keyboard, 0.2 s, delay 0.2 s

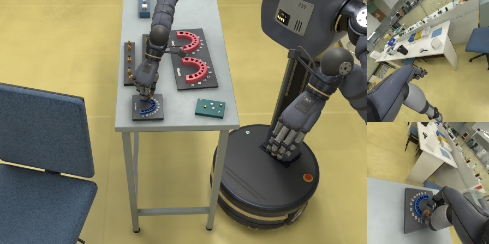R -88 1130 1120, 1 100 0, -46 1 -89, 3, tips 16 33 124, 16 59 125, 7 44 69, -10 41 61, -22 40 55. L 287 844 701, 0 100 0, 73 0 69, 96, tips 15 12 123, 21 -106 124, 4 -106 125, -13 -107 122, -28 -104 102. Base. Camera 1178, 2 75 66, 100 -3 0

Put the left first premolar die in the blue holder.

R> f1 x3
